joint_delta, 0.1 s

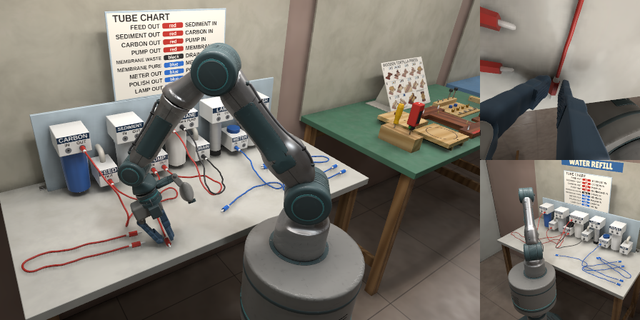R joints -60 33 116 -2 51 -119, 234 343 25, -15 -31 -94, 4 -95 31, 17. Torso joints 96. Base. Camera -648 506 796, 80 -35 -49, -37 -93 6

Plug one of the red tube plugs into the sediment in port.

R500510503499484501500
